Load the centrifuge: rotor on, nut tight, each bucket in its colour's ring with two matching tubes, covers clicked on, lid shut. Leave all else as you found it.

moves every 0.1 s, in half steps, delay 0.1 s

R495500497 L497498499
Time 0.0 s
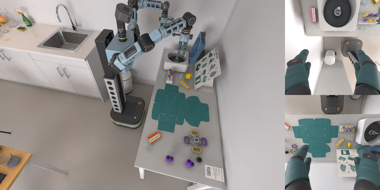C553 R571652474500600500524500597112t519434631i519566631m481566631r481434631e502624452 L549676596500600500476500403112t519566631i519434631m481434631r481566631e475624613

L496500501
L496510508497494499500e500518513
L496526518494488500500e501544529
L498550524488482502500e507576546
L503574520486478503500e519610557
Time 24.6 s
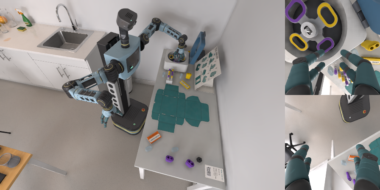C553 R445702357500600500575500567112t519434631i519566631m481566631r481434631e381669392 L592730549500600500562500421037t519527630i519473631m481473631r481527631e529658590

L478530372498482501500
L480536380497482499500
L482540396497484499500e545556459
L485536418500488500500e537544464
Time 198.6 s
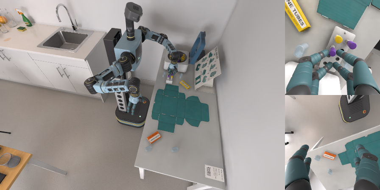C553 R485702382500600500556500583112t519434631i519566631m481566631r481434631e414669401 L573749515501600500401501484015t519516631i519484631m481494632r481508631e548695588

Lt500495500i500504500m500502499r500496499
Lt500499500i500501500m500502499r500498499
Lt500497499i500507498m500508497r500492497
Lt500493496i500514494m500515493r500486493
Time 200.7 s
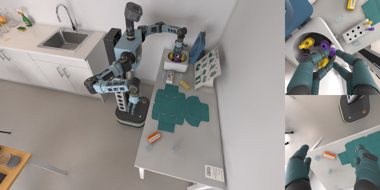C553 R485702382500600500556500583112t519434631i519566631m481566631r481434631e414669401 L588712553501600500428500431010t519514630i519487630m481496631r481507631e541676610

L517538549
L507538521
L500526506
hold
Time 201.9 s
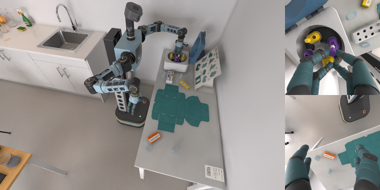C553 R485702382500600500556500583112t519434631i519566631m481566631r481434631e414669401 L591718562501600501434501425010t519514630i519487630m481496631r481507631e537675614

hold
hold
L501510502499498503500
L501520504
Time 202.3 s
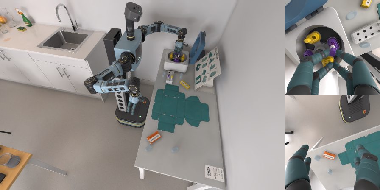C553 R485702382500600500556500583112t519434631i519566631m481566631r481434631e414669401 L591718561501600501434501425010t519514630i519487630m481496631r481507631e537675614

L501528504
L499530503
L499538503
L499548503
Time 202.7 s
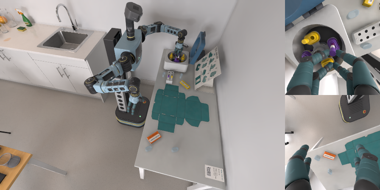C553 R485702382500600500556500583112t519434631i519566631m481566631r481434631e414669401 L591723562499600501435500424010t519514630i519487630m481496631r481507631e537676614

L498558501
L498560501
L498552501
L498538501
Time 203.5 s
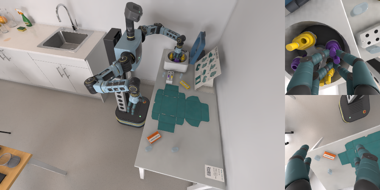C553 R485702382500600500556500583112t519434631i519566631m481566631r481434631e414669401 L591736562499600501435500424010t519514630i519487630m481496631r481507631e536680614

Lt500493497i500511495m500512494r500488494
Lt500498499i500504498m500504498r500496498
Lt500501500i500499500m500499500r500501500
Lt500503500i500497500m500497500r500503500
Lt500505500i500495500m500495500r500505500
Lt500509500i500491500m500486500r500511500
Lt500506501i500495501r500511500
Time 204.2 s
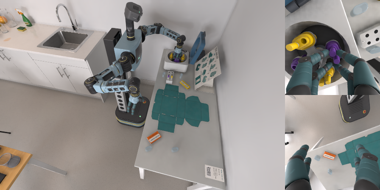C553 R485702382500600500556500583112t519434631i519566631m481566631r481434631e414669401 L591736562499600501435500424018t519518630i519483631m481492631r481511631e536680614

Lt500501501r500508500
L498496501m500495500
L498478501t500498500
L497460497
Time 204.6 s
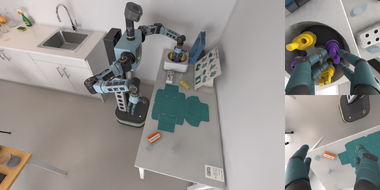C553 R485702382500600500556500583112t519434631i519566631m481566631r481434631e414669401 L591736562499600501435500424026t519521631i519479631m481480631r481520631e536680614

L488450483500502500500
L475454462500504500500
L459472434498506501500
L448494410498508501500
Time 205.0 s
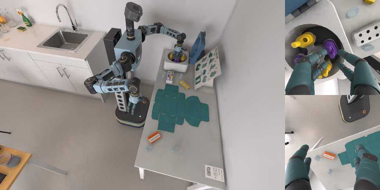C553 R485702382500600500556500583112t519434631i519566631m481566631r481434631e414669401 L589729558500600501434500425025t519520631i519479631m481480631r481520631e536679613

L439514396500510500500
L435526389500510500500
L433530390500512500500
L433530390498510501500
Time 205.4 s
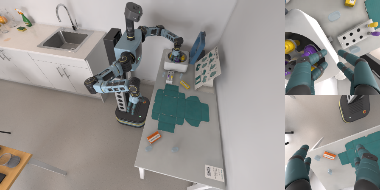C553 R485702382500600500556500583112t519434631i519566631m481566631r481434631e414669401 L579731541500600501430501429025t519520631i519479631m481480631r481520631e541683607

L435530389498510501500
L436532391498510501500
L437530395498510501500
L442528404498510501500
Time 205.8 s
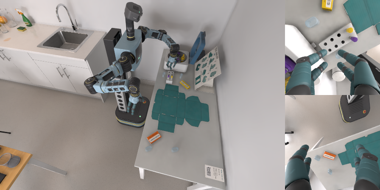C553 R485702382500600500556500583112t519434631i519566631m481566631r481434631e414669401 L569736522500600501426500433025t519520631i519479631m481480631r481520631e547689596

L452524421497508499500
L466518442497506499500
L478510467
hold
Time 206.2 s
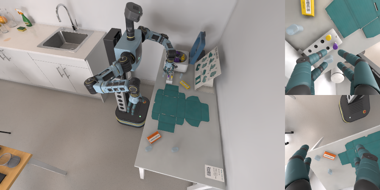C553 R485702381500600500556500583112t519434631i519566631m481566631r481434631e414669401 L562740509500600500423500436025t519520631i519479631m481480631r481520631e550694585

hold
hold
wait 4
L499500504
hold
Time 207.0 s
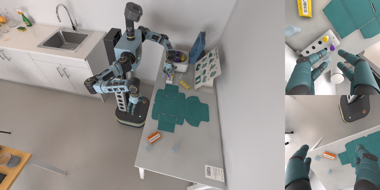C553 R485702382500600500556500583112t519434631i519566631m481566631r481434631e414669401 L561740508500600500423500436025t519520631i519479631m481480631r481520631e550695583

hold
hold
L497518503
L497536503500502500500
L497548503
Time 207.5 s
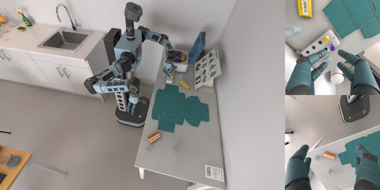C553 R485702382500600500556500583112t519434631i519566631m481566631r481434631e414669401 L561741508500600500423500436025t519520631i519479631m481480631r481520631e550695584

L499546503
L499532503
hold
hold
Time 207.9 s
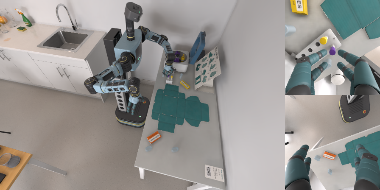C553 R485702382500600500556500583112t519434631i519566631m481566631r481434631e414669401 L561749508500600500422500437025t519520631i519479631m481480631r481520631e549697584

hold
hold
Lt500495500i500506500m500506500r500495500
hold
Lt500495500i500506500m500506500r500495500
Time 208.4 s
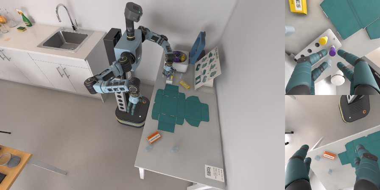C553 R485702382500600500556500583112t519434631i519566631m481566631r481434631e414669401 L561749508500600500422500437021t519518631i519481632m481482631r481519631e549697584

Lt500495500i500506500m500506500r500495500
Lt500495500i500506500m500506500r500495500
Lt500499500i500501500m500506500r500495500
Li500501499m500506500r500495500
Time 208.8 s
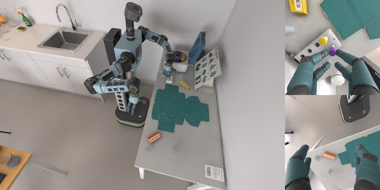C553 R485702382500600500556500583112t519434631i519566631m481566631r481434631e414669401 L561749508500600500422500437012t519514632i519486632m481489631r481513631e549697584

Lm500506500r500495500
Lr500495500
Lr500495500
Lt500495498i500507497m500505497r500495497
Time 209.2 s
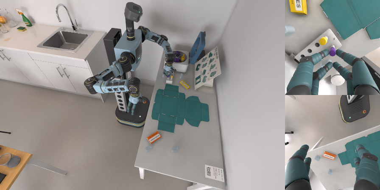C553 R485702382500600500556500583112t519434631i519566631m481566631r481434631e414669401 L561749508500600500422500437013t519515631i519485632m481494632r481508631e549697584

Lt500493497i500511496m500510495r500492495
L498488501t500494498i500509497m500508496r500494496
L498466501i500509497
L501446510m500508496r500493497
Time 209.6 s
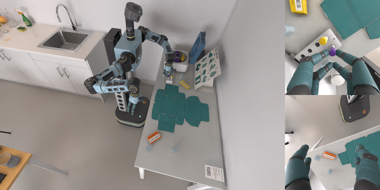C553 R485702382500600500556500583112t519434631i519566631m481566631r481434631e414669401 L561748508500600500422500437011t519513631i519486631m481495631r481507630e549697584

L508430523t500494498i500510497
L517422545m500509496r500492497
L529418568t500492497i500512495m500510495r500490496
L538416586t500491497i500514494m500512494r500489495
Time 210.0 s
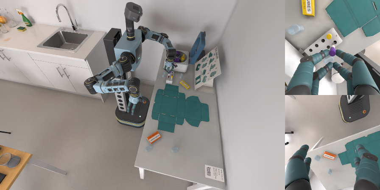C553 R485702381500600500556500583112t519434631i519566631m481566631r481434631e414669401 L563737512500600500422500437011t519513631i519486631m481495631r481507630e550693586

L541414596t500490496i500516493m500513493r500487494
L542416600i500517493m500515492r500486493
L544422605t500489496i500517492r500485493
L545432609
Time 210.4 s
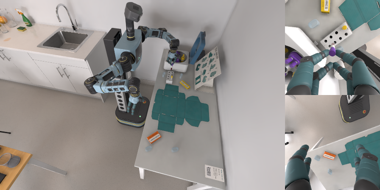C553 R485702382500600500556500583112t519434631i519566631m481566631r481434631e414669401 L570723528500600499422500437010t519513631i519487631m481496630r481507630e548685598

L549442614
L551454618
L552464622
L552476624
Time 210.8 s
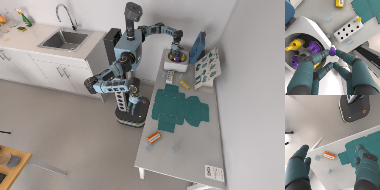C553 R485702382500600500556500583112t519434631i519566631m481566631r481434631e414669401 L578714546500600499422499437009t519513631i519487631m481496631r481507630e541678609

L553484626
L556492627
L554496627
L553500626
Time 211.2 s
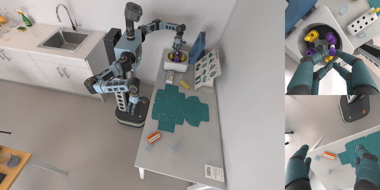C553 R485702382500600500556500583112t519434631i519566631m481566631r481434631e414669401 L587711567500600499422499437009t519513631i519487631m481496631r481507630e533673617

L553500626
L551506618
L544516604
L533528578
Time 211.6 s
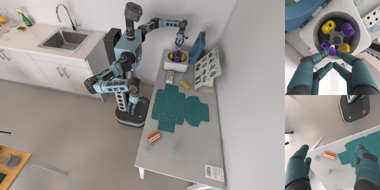C553 R485702382500600500556500583112t519434631i519566631m481566631r481434631e414669401 L596712587499600499422499437009t519513631i519487631m481496631r481507630e529670620

L517540545
L506538519
L499526504
hold
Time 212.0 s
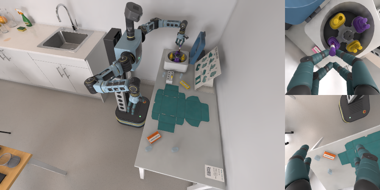C553 R485702382500600500556500583112t519434631i519566631m481566631r481434631e414669401 L599717595500600499422499437009t519513631i519487631m481496631r481507630e528671621

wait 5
L497498499
hold
hold
L497510499502500499500
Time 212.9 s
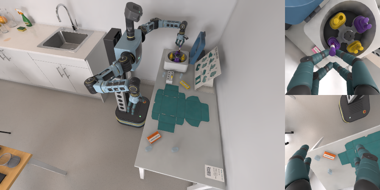C553 R485702382500600500556500583112t519434631i519566631m481566631r481434631e414669401 L599718595500600500422500437009t519513631i519487631m481496631r481507630e528671621

L497520499
L497528499
L497530499502500499500
L496538499
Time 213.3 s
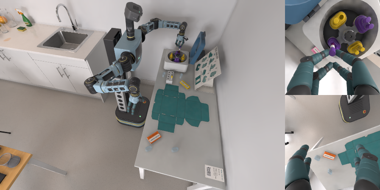C553 R485702382500600500556500583112t519434631i519566631m481566631r481434631e414669401 L599721594500600501422500437009t519513631i519487631m481496631r481507630e528671621

L498548501
L496558501
L498560501
L498552501
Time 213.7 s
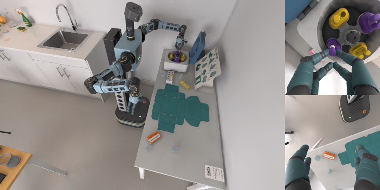C553 R485702382500600500556500583112t519434631i519566631m481566631r481434631e414669401 L599729594500600501422501437009t519513631i519487631m481496631r481507630e528673621

L498538501
hold
hold
hold
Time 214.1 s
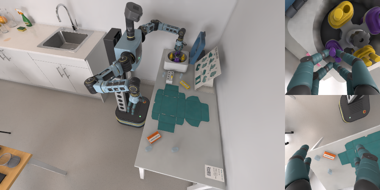C553 R485702382500600500556500583112t519434631i519566631m481566631r481434631e414669401 L599736594500600501422501437009t519513631i519487631m481496631r481507630e528675620

L498500501
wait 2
Lt500495498i500509497m500508497r500493497
Lt500500501i500499500m500501500r500501500
Lt500502500i500498500m500498500r500502500
Lt500504500i500496500m500496500r500504500
Lt500509500i500492500m500486500r500511500
Lt500509500
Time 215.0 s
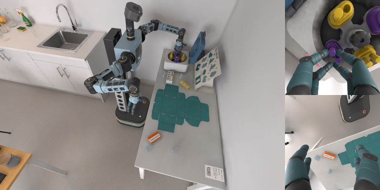C553 R485702382500600500556500583112t519434631i519566631m481566631r481434631e414669401 L599736594500600501422501437014t519515631i519484631m481493631r481509631e528675620

Lt500503500i500497500m500489500r500509500
hold
L497488499
L497466499
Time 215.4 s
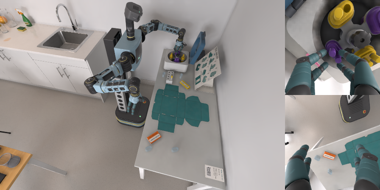C553 R485702382500600500556500583112t519434631i519566631m481566631r481434631e414669401 L599736594500600501422501437026t519521631i519479632m481481631r481520631e528675620

L494452489499496498500
L487448468499490498500
L475458439500484500500
L467474408500476500500
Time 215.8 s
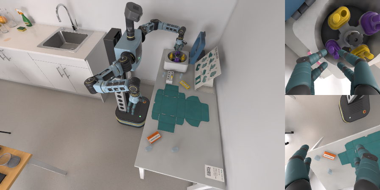C553 R485702382500600500556500583112t519434631i519566631m481566631r481434631e414669401 L599730593501600501424501435025t519520631i519479632m481480631r481520631e527673621

L460488387498470501500
L456496378498466501500
L453498372498466501500e533518474
L453500372498466501500
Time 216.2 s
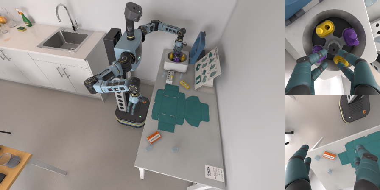C553 R485702382500600500556500583112t519434631i519566631m481566631r481434631e414669401 L593727576501600501434501424025t519520631i519479632m481480631r481520631e530675619

L453504372498466501500
L453508374498466501500
L453514374498466501500
L454520376498464501500
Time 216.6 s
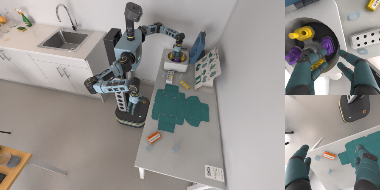C553 R485702382500600500556500583112t519434631i519566631m481566631r481434631e414669400 L585728554500600501450501413025t519520631i519479632m481480631r481520631e537679613

L454526376498464501500
L454530376498466501500
L454532376498466501500
L454532376497466499500
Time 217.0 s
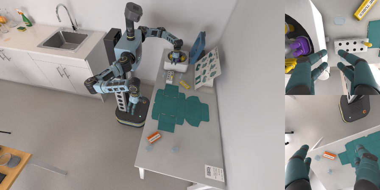C553 R485702382500600500556500583112t519434631i519566631m481566631r481434631e414669401 L578732533500600501469501405025t519520631i519479632m481480631r481520631e545686601

L457532379497466499500
L459530385499468498500
L462526401500472500500
L469520422498478501500
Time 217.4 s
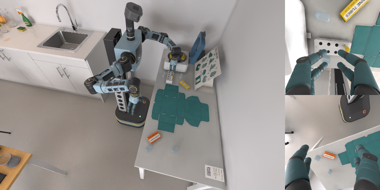C553 R485702382500600500556500583112t519434631i519566631m481566631r481434631e414669401 L571737513500600501488501401025t519520631i519479632m481480631r481520631e551693585

L479514450497484499500
L487508475497492499500
hold
hold
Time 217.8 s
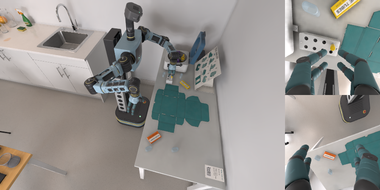C553 R485702381500600500556500583112t519434631i519566631m481566631r481434631e414669401 L567740502500600501498501400025t519520631i519479632m481480631r481520631e552696576

hold
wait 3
L499500504
hold
hold
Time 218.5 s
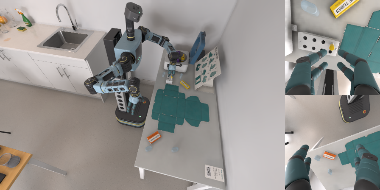C553 R485702382500600500556500583112t519434631i519566631m481566631r481434631e414669401 L567741502500600500498500400025t519520631i519479632m481480631r481520631e552696576

L499498504
hold
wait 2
L501518502
L501536502
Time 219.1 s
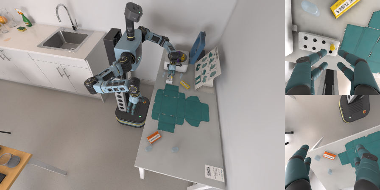C553 R485702382500600500556500583112t519434631i519566631m481566631r481434631e414669401 L567741502500600500498500400025t519520631i519479632m481480631r481520631e552696576

L501548502
L499546503
L499530504
L499516503
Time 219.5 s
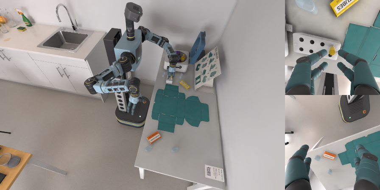C553 R485702382500600500556500583112t519434631i519566631m481566631r481434631e414669401 L568748502500600500498500400025t519520631i519479632m481480631r481520631e551698576

hold
hold
hold
Lt500495500i500506500m500505500r500496500
hold
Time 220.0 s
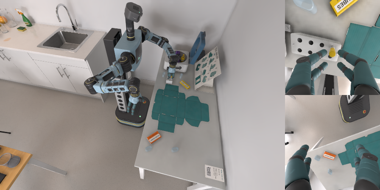C553 R485702381500600500556500583112t519434631i519566631m481566631r481434631e414669401 L568749502500600500498500400025t519520631i519479632m481480631r481520631e550699577

Lt500495500i500506500m500505500r500496500
Lt500495500i500506500m500505500r500496500
Lt500495500i500506500m500505500r500496500
Lt500499500i500501499m500505500r500496500
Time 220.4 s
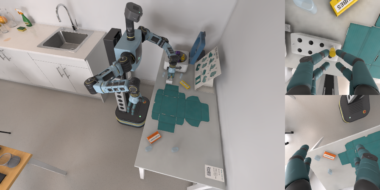C553 R485702382500600500556500583112t519434631i519566631m481566631r481434631e414669401 L568749502500600500498500400013t519514632i519485632m481486631r481516631e550699577

Li500501499m500505500r500496500
Lm500505500r500496500
Lm500505500r500496500
Lm500505500r500496500
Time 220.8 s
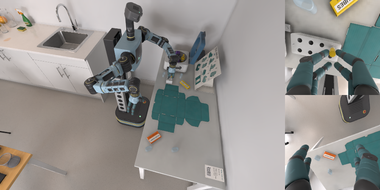C553 R485702382500600500556500583112t519434631i519566631m481566631r481434631e414669401 L568749502500600500498500400013t519515632i519485632m481491631r481511631e550699577

Lr500496500
Lr500496500
Lt500498499i500502499r500497500
Lt500494498i500508497m500507497r500494497
Lt500490496i500514494m500513493r500489494
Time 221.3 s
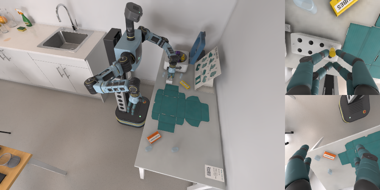C553 R485702382500600500556500583112t519434631i519566631m481566631r481434631e414669401 L568749502500600500498500400013t519514631i519485631m481494632r481508631e550699577

Lt500488495i500518492m500517490r500485491
L499494503m500516491r500485492
L499476503t500490496
L500456506500498500500
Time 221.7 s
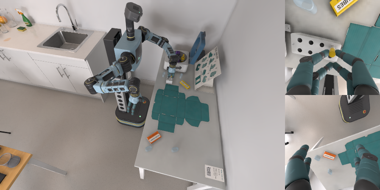C553 R485702382500600500556500583112t519434631i519566631m481566631r481434631e414669401 L568749502500600500498500400010t519512631i519486631m481496631r481507630e550699577

L508442516500492500500
L517436530500484500500
L533436552500472500500
L545440571500464500500e501464552
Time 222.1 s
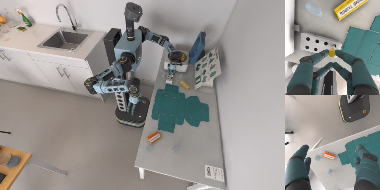C553 R485702381500600500556500583112t519434631i519566631m481566631r481434631e414669401 L569740505500600500504500400010t519512630i519486631m481496631r481507630e552696578

L554442585500456500500e500454561
L557442588500454500500e495456561
L556440591500452500500e491460556
L556440591500452500500e489464550
